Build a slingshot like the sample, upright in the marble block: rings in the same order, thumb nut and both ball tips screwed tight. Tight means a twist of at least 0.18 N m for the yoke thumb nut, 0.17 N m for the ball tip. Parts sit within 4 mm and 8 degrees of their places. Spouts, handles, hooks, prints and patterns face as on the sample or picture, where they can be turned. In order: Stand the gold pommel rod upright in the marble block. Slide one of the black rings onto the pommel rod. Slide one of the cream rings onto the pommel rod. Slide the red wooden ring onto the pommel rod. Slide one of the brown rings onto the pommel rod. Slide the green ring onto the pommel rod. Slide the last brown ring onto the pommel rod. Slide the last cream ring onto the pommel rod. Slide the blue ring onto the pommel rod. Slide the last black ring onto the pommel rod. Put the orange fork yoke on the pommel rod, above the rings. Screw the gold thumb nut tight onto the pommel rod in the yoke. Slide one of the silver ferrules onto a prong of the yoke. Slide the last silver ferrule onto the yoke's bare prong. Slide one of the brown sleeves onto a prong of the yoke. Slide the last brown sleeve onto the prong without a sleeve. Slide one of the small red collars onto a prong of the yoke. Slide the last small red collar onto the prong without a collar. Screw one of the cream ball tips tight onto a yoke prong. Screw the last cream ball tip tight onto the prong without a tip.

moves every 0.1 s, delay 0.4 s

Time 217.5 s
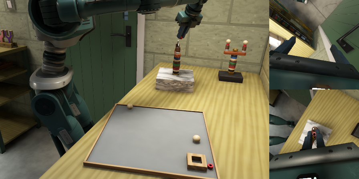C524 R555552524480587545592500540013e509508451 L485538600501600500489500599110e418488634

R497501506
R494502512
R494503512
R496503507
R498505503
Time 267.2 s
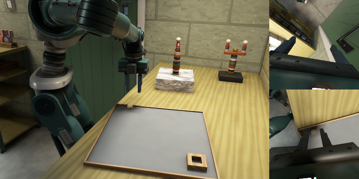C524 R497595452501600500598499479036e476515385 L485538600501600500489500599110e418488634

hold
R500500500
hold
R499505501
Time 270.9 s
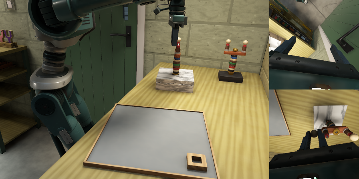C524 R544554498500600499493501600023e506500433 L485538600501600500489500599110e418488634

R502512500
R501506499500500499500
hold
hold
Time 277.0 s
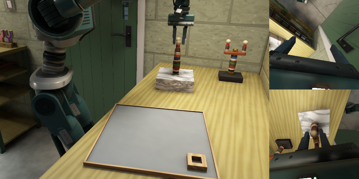C524 R550557506500600499400500509031e502485452 L485538600501600500489500599110e418488634

R500500500500446500500
R500500500500446500500e501504498
R500500500500445499500
R500500500500446499500
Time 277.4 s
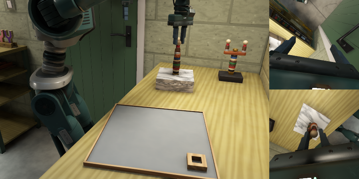C524 R550556506500600499419499441031e504489449 L485538600501600500489500599110e418488634

R500500500500446500500
R500500500500445500500
R500500500500445500500
R500500500500445500500
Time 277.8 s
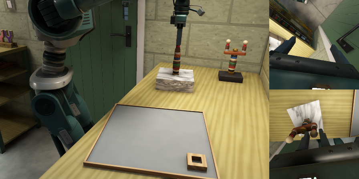C524 R550556506500600499488499401031e505491448 L485538600501600500489500599110e418488634

R500500500500445500500
R500500500500445500500
R500500500500445500500e501503500
R500501500500446500500
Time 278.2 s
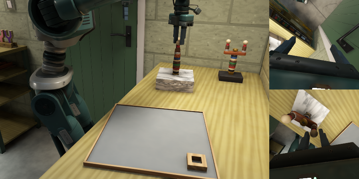C524 R550556506500600499563500423031e506495447 L485538600501600500489500599110e418488634

R500500500500446499500
R500500500500446500500
R500500500500446500500
R500501500500445500500
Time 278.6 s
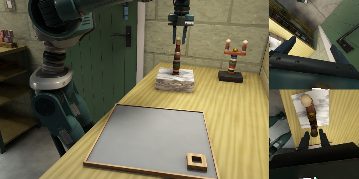C524 R550556506500600499600500494031e507497446 L485538600501600500489500599110e418488634

R500500500500445500500
R500500500500445500500e500501500
R500500500500445500500
R500500501500445500500
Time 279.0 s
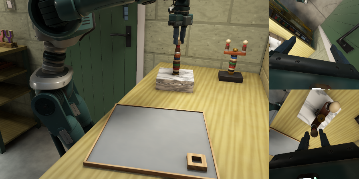C524 R550556506500600499573500568031e507500446 L485538600501600500489500599110e418488634

R500500500500449500469
R500500500500468500500
R500500500500488500500
hold
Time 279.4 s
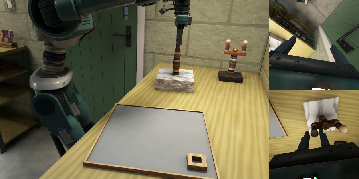C524 R550556506500600499501501600031e508501445 L485538600501600500489500599110e418488634

R500500500500504500500
R500500500500524500500
R500500500500544500500
R500500500500554500500
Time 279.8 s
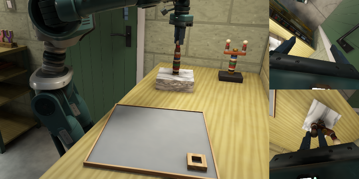C524 R550556506500600499453500588022e508503445 L486538600501600500489500599110e418488634

R500500500500556500500
R500500500500556500500e499493501
R500500500500556500500
R500500500500556500500
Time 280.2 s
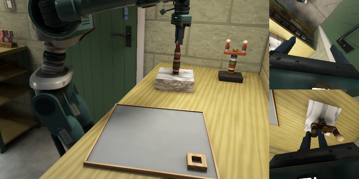C524 R550556506500600499485501599022e508502445 L485538600501600500489500599110e418488634

R500500500500555500500
R500500500500556500500
R500500500500556500500
R500500500500556500500e498492502
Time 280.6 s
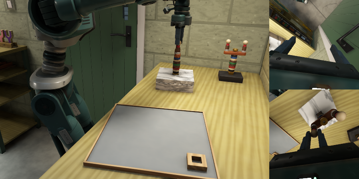C524 R550556507500600499563500577022e507500446 L485538600501600500489500599110e418488634

R500500500500556500500
R500500500500556500500
R500500500500556500500
R500500500500556500500
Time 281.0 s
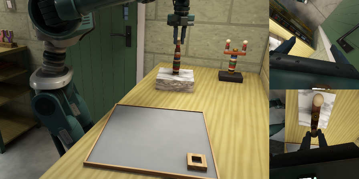C524 R550557507500600499600500506022e507498446 L485538600501600500489500599110e418488635

R500500500500556500500
R500500500500556500500e497491504
R500500500500557500500
R500500500500556500500
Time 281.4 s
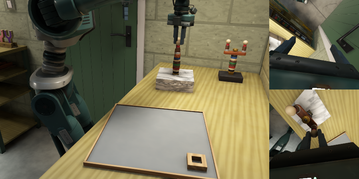C524 R550557506500600499571499430022e506495447 L485538600501600500489500599110e418488635

R500500500500556500500
R500500500500556500500
R500500500501556500500
R500500500500555500500
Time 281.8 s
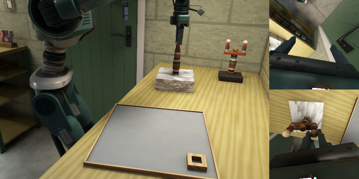C524 R550557506500600499495499400022e505492448 L485538600501600500489500599110e418488634

R500500500500556500500e495489506
R500500500500556500500
R500500500500552500500
R500500500500533500500
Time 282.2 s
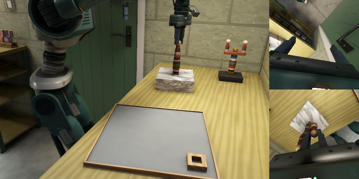C524 R550557506500600499423499436022e504489449 L485538600501600500489500599110e418488634

hold
hold
hold
R501500500500500500510
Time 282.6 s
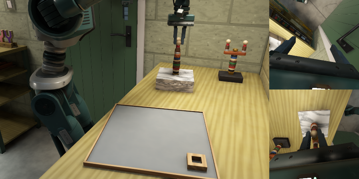C524 R550557506499600499401500512022e502485452 L485538600501600500489500599110e418488634

R501500500500500500508
R500500500
hold
R500499500500487499500
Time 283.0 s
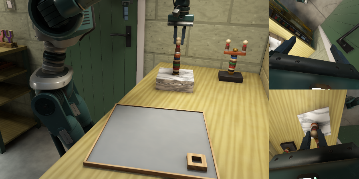C524 R550557506499600499403500523022e502485452 L485538600501600500489500599110e418488634

R500500500500465500500
R500500500500450500500
R500500499500445500500
R500500500500445500500
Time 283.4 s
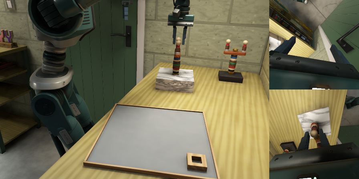C524 R550557506500600499402500521030e502485452 L485538600501600500489500599110e418488634

R500500500500445500500
R500501500500444500500
R500500500500444500500
R500500500500444500500e502505498
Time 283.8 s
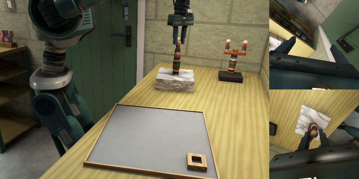C524 R550557506500600499413499450030e504488450 L485538600501600500489500599110e418488634

R500500500500444499500
R500500500500444499500
R500500500500444500500
R500500500500445500500
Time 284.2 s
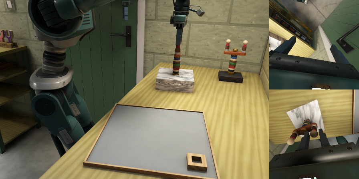C524 R550557506500600499479499402030e505492448 L485538600501600500489500599110e418488634

R500501500500444500500
R500500500500444500500
R500500500500444500500e501503500
R500500500500444500500
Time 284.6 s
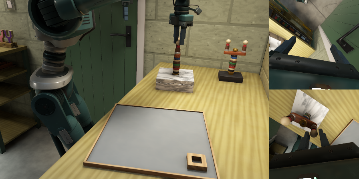C524 R550557506500600499558499419030e506495447 L485538600501600500489500599110e418488635

R500500500500444500500
R500500500500444500500
R500500500500444500500
R500500500500445500500
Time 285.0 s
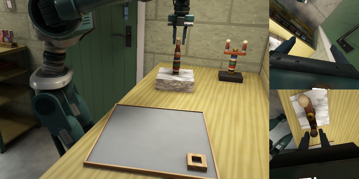C524 R550557506500600499599500489030e507497446 L485538600501600500489500599110e418488635

R500500500500444500500
R500500500500444500500
R500500500500445500500e500501500
R500501500500444500500
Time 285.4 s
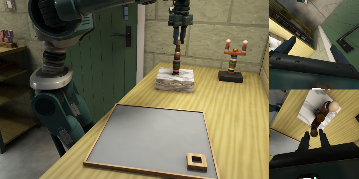C524 R550557506500600499575500566030e507500446 L485538600501600500489500599110e418488634

R500500500500444499500
R500500500500457500470
R500500500500478500500
hold
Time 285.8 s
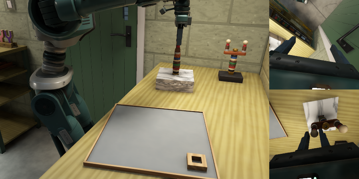C524 R550557506500600499502501600030e508502445 L485538600501600500489500599110e418488634

hold
R500500500500513500500
R500500500500535500500
R500500500500550500500
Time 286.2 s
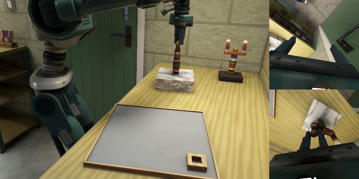C524 R550557506500600499453501588023e508503445 L485538600501600500489500599110e418488634

R500500500500555500500
R500500500500556500500
R500500500500557500500e499493502
R500500500500556500500
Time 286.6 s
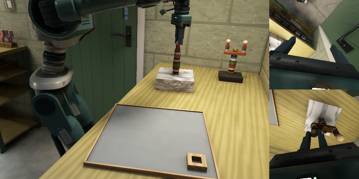C524 R550557506500600499485501599022e508502445 L485538600501600500489500599110e418488634

R500500500500556500500
R500500500500556500500
R500501500500556500500
R500501500500556500500
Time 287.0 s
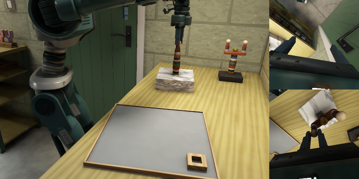C524 R550557506500600499563501577022e507501446 L485538600501600500489500599110e418488634

R500501500500555500500e498492502
R500500500500556500500
R500500500500556500500
R500500500500556500500
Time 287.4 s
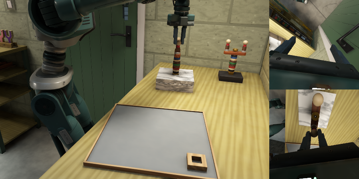C524 R550557506500600499600500505022e507499446 L485538600501600500489500599110e418488634

R500500500500556500500
R500500500500556500500
R500500500500556500500
R500500500500556500500e497491503
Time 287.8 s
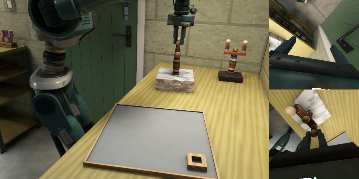C524 R550557506500600499571500430022e506496447 L485538600501600500489500599110e418488634

R501500500500556500500
R501500500500556500500
R500500500500556500500
R500500500500556500500
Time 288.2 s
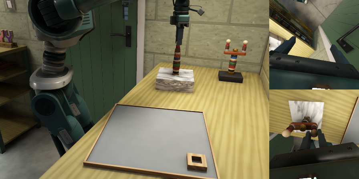C524 R550557506500600500495500400022e506493447 L485538600501600500489500599110e418488634

R500500500500556500500
R500500500500556500500e496489507
R500500500500556500500
R500500500500543500500
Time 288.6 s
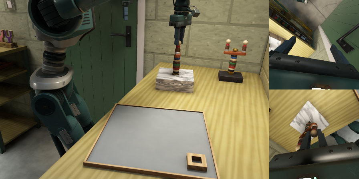C524 R550557506500600499423500437022e504490449 L485538600501600500489500599110e418488634

R500500500500521500500
hold
hold
R500500500500500500510
